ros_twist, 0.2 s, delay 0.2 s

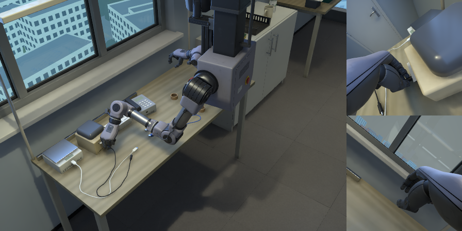R 499 -310 197, 50 0 -87, 87 0 50, 28, tips 15 25 124, 22 68 126, 5 68 125, -11 40 66, -27 38 60. L 502 379 46, 3 2 -100, 0 -100 -2, 4, tips 14 -35 125, 21 -55 126, 5 -54 125, -12 -43 56, -28 -40 51. Base. Camera -564 1360 1339, 43 -66 -62, -86 -52 -4

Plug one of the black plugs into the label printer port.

right_twist: {linear: {x: 0.000, y: 0.000, z: 0.000}, angular: {x: 0.00, y: 0.00, z: 0.00}}
right_gripper: {position: 0.028}
right_thumb: {thumb_x: 0.000, thumb_y: 0.000, thumb_z: 0.000}
right_index: {index_x: 0.000, index_y: 0.000, index_z: 0.000}
right_middle: {middle_x: 0.000, middle_y: 0.000, middle_z: 0.000}
right_ring: {ring_x: 0.000, ring_y: 0.000, ring_z: 0.000}
right_little: {little_x: 0.000, little_y: 0.000, little_z: 0.000}
left_twist: {linear: {x: 0.000, y: 0.000, z: 0.000}, angular: {x: 0.00, y: 0.00, z: 0.00}}
left_gripper: {position: 0.000}
left_thumb: {thumb_x: 0.000, thumb_y: 0.000, thumb_z: 0.000}
left_index: {index_x: 0.000, index_y: 0.000, index_z: 0.000}
left_middle: {middle_x: 0.000, middle_y: 0.000, middle_z: 0.000}
left_ring: {ring_x: 0.000, ring_y: 0.000, ring_z: 0.000}
left_little: {little_x: 0.000, little_y: 0.000, little_z: 0.000}
cmd_vel: {linear: {x: 0.000, y: 0.000}, angular: {z: 0.00}}
